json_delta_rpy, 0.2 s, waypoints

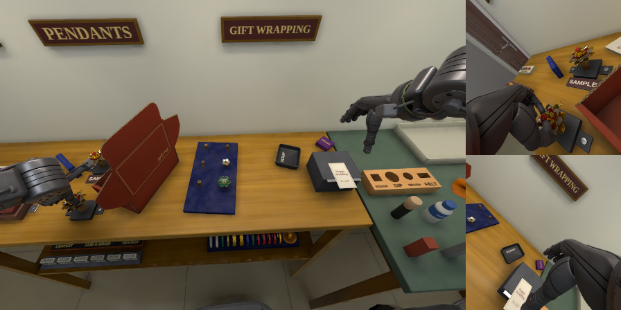R 435 -312 257, 0 0 -100, 100 0 0, 81, tips 13 -10 103, 18 89 104, 3 90 105, -11 90 102, -24 88 86. L 437 408 70, 0 0 -100, -51 -86 0, 8, tips 14 -23 91, 15 -52 92, 6 -37 62, -8 -34 55, -18 -32 50. Base. Camera 130 -7 565, 65 -6 -76, -9 -100 0

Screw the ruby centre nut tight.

{"right": {"position": {"x": -0.1, "y": 0.0, "z": 0.0}}, "left": {"position": {"x": -0.1, "y": 0.1, "z": 0.0}, "rotation": {"roll": 0.0, "pitch": 0.1, "yaw": -3.8}, "grip": 0.08, "thumb": {"thumb_x": -0.1, "thumb_y": -0.2, "thumb_z": -0.1}, "index": {"index_x": 0.0, "index_y": 4.9, "index_z": 0.0}, "middle": {"middle_x": 0.0, "middle_y": 0.1, "middle_z": -0.7}, "ring": {"ring_x": -0.1, "ring_y": -0.2, "ring_z": -0.6}, "little": {"little_x": 0.2, "little_y": 0.0, "little_z": 0.0}}}
